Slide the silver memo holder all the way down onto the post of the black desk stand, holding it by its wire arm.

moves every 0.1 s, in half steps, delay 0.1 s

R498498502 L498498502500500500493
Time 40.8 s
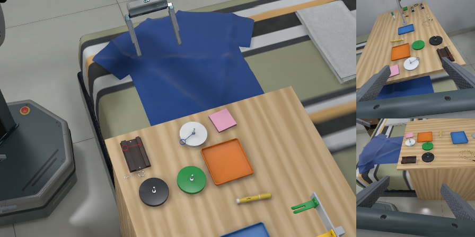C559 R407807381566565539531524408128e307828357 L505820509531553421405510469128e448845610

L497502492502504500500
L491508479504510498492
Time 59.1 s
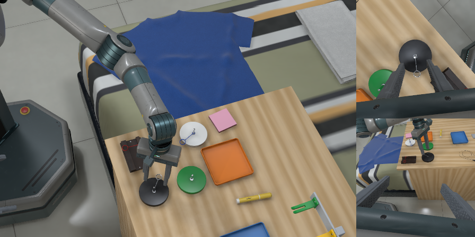C559 R407807381566565539531524408128e307827357 L505868413496598481403501524056e469814502

L501404516
L501428514
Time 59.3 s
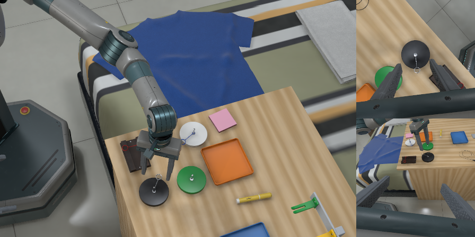C559 R407807381566565539531524408128e307827357 L505859414497598481403501524070e471810503

L499454510
hold
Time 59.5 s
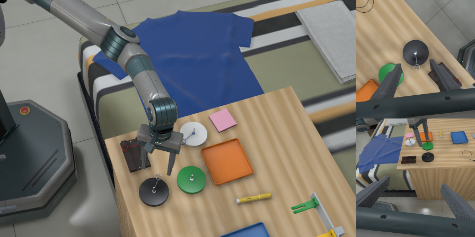C559 R407807381566565539531524408128e307827357 L505852415497598481403501524070e472807503

hold
hold
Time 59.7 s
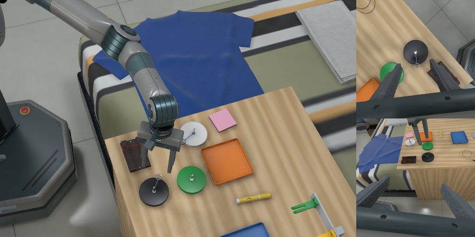C559 R407807381566565539531524408128e307827357 L505850416496598481403501524070e473805504

hold
hold
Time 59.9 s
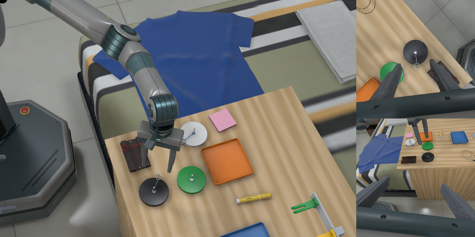C559 R407807381566565539531525408128e307827357 L505849416496598481403501524070e473805503

hold
hold
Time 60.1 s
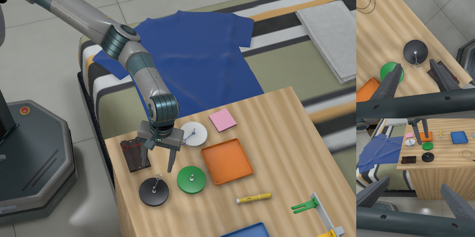C559 R407807381566565539531525408128e307827357 L505849416496598481403501524070e473805503

hold
hold
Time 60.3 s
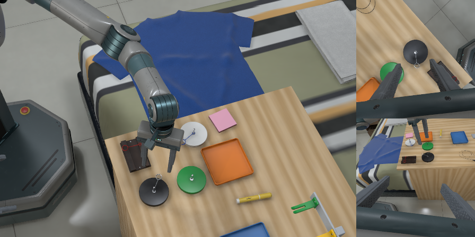C559 R407807381566565539531524408128e307827357 L505849416496598481403501524070e473805503

hold
hold
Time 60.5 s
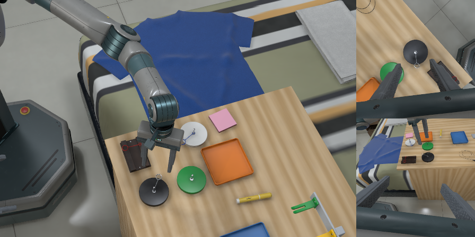C559 R407807381566565539531524408128e307827357 L505849416496598481403501524070e473805503

L498496504
done
